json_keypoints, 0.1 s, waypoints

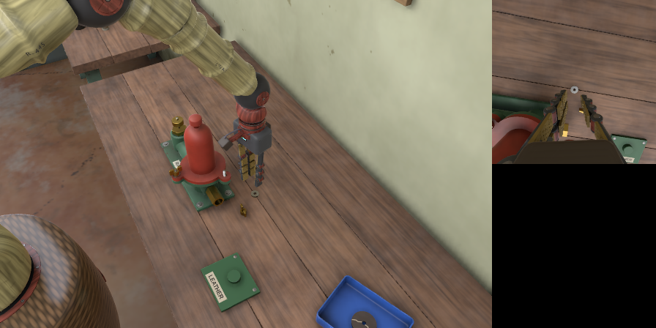R 643 -95 82, -1 1 -100, -14 -99 0, 29. Camera 100 -603 902, 49 48 -72, 67 -74 -3
{"arm": {"points": [643.7, -95.7, 202.0, 646.0, -70.8, 82.1, 639.2, -119.4, 81.9]}}

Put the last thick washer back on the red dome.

{"arm": {"points": [643.4, -96.8, 170.9, 647.3, -72.4, 50.9, 641.1, -121.1, 50.8]}}
